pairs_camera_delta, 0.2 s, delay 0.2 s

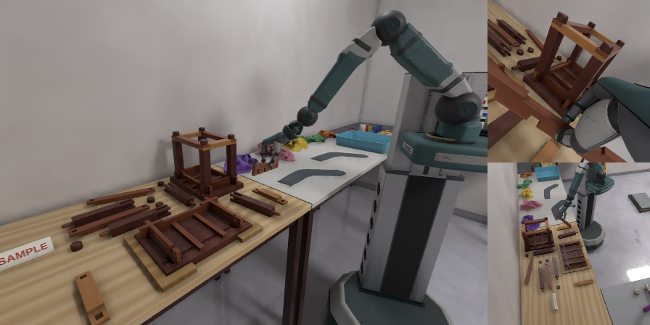R 95 3 948, -19 97 14, -85 -23 47, 1, tips 15 35 124, 16 57 126, 6 45 63. Base. Camera 1267, 0 -94 -33

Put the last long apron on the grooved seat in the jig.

position x=+0 y=-1 z=+1 grip=-1 thumb thumb_x=+2 thumb_y=+13 thumb_z=-4 index index_x=+2 index_y=-12 index_z=-5 middle middle_x=+0 middle_y=+0 middle_z=+0 | base forward=+102 left=-4 turn_left=-4.9
